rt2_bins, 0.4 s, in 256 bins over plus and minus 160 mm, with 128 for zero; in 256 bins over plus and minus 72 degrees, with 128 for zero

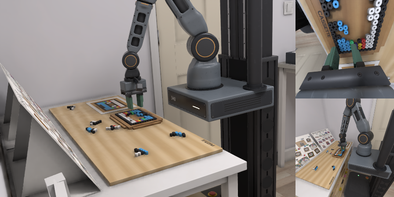R 331 -108 834, 0 0 -100, 100 3 0, 34. Base. Camera 832 1145 1208, -40 -88 -25, -90 43 -8

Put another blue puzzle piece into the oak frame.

0 203 161 133 128 128 144 144 128 128 128
